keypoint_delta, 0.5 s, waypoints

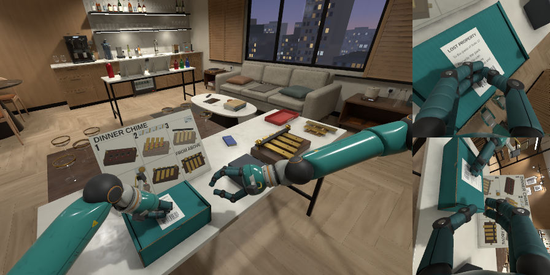R 15 411 423, -92 36 16, -28 -88 37, 14, tips 0 -16 145, 12 15 146, -12 15 146. L -148 470 386, 31 83 46, 95 -31 -6, 0, tips 0 7 144, 12 -4 146, -12 -2 143. Base. Camera 1366, -2 49 87, 100 4 0

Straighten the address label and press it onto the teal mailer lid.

R519493518502504497499496501t500500500i500500500m500500500 L536504497500501498500501498t500500500i500500500m500496502 B500500500
